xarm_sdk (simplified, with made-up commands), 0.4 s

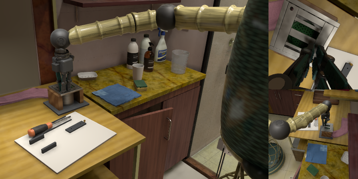R 903 2 119, 1 -2 -100, -100 4 -1, 8. Base. Camera 62 724 635, 48 -76 -43, -83 -56 6
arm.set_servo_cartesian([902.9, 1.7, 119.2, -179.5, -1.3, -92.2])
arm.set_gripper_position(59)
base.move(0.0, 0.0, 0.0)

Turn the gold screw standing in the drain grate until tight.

arm.set_servo_cartesian([892.0, 6.3, 119.9, -179.7, -0.9, -139.0])
arm.set_gripper_position(0)
base.move(0.1, 0.0, 0.0)
